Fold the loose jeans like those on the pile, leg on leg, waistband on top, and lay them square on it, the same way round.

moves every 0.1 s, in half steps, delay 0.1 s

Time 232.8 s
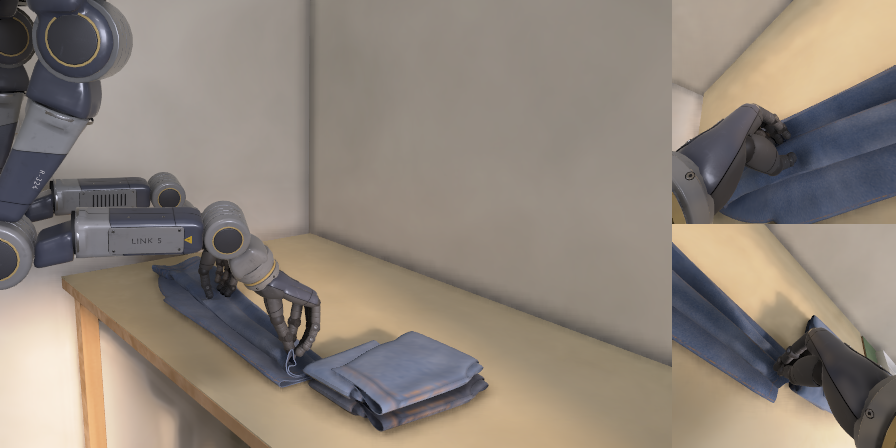C515 R481624526503600496580500560000t513547624i523549625m502553626r487547621l472549609e386574488 L440632612495600496421493440022t515472625i521435625m504435625r487434622l472432610e348581571

Lm499499500
Lt500495500i500504500m500504500r500505500l500505500
Lt500494500i500505500m500505500r500506500l500506500
Lt500494500i500505500m500505500r500506500l501506500
Lt500494500i500506500m500505500r500506500l501506500
L498502500t500493499i500506500m500505500r500506500l500506500
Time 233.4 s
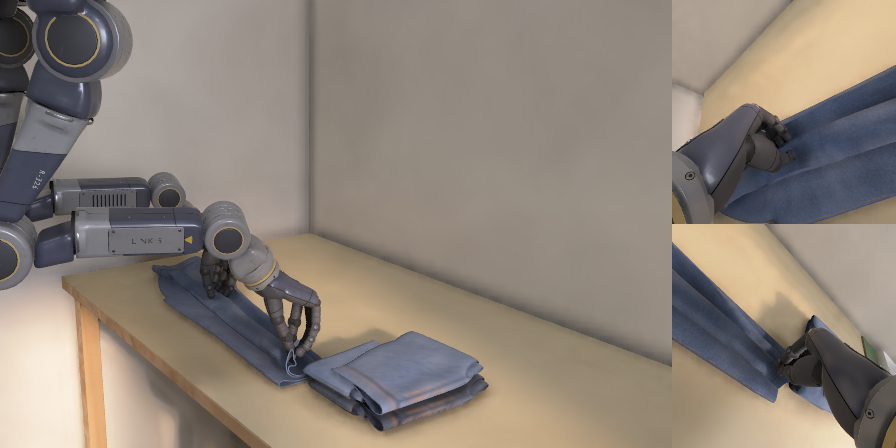C515 R481624526503600496580500560000t513547624i523549625m502553626r487547621l472549609e386574488 L440632612495600496421493440012t515467625i521440626m504440625r487441622l473439610e348581571

Lt500493499i500506500m500505500r500506499l500506500
Lt500493499i500507499m500506499r500507499l500506500
L498502498t500495499i500508499m500506499r500506500l500506500
Lt500498499i500508499m500506500r500505500l500506499
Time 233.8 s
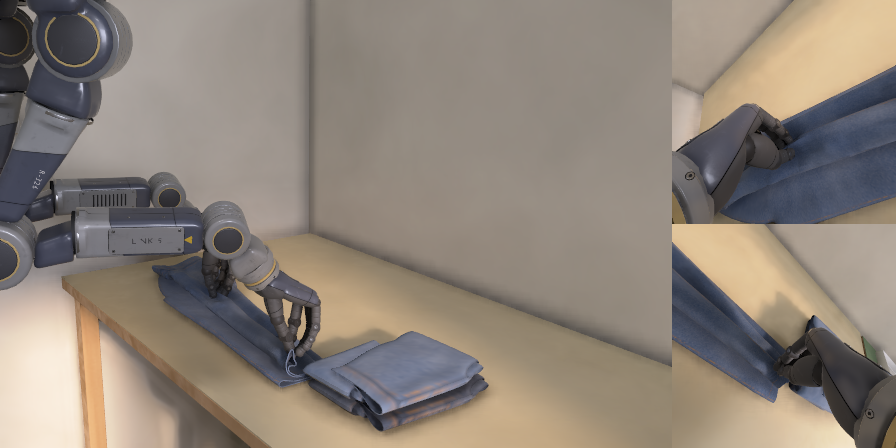C515 R481624526503600496580500560000t513547624i523549625m502553626r487547621l472549609e386574488 L440632613495600496421493440004t515465625i521446626m504446625r487449622l472447610e348581571

Li500508498m500505500r500504500
Lm500506500
Lt500488497i499505498m500502498
Lt502474491i498511495m501505496
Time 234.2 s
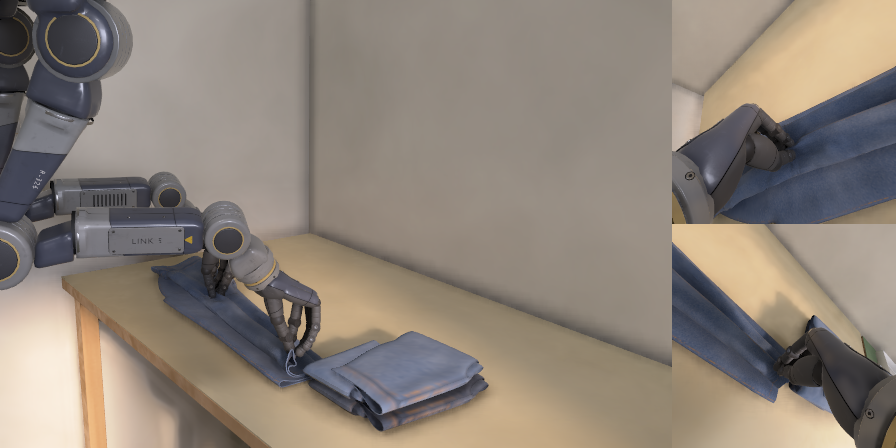C515 R481624526503600496580500560000t513547624i523549625m502553626r487547621l472549609e386574488 L440632613495600496421493440001t515467625i522451625m504450626r487453622l472451609e349581571

Lt504462483i497518492m501508495
Lt505460481i497520491m501510495
hold
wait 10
R500494500 L495496497
